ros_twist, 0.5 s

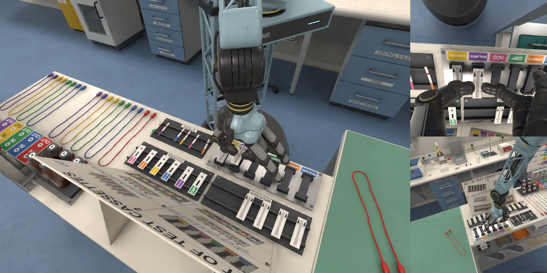R 494 -322 39, 5 3 -100, 79 60 6, 11, tips 0 -20 158, 30 115 164, 0 15 160, -30 116 164. Camera 818 -538 565, -62 22 -75, 40 92 -5

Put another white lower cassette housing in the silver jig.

twist: {linear: {x: 0.000, y: 0.000, z: -0.018}, angular: {x: 0.00, y: 0.00, z: 0.00}}
gripper: {position: 0.009}
thumb: {thumb_x: 0.000, thumb_y: 0.000, thumb_z: 0.000}
index: {index_x: 0.000, index_y: 0.000, index_z: 0.000}
middle: {middle_x: 0.000, middle_y: 0.000, middle_z: 0.000}
ring: {ring_x: 0.000, ring_y: 0.000, ring_z: 0.000}
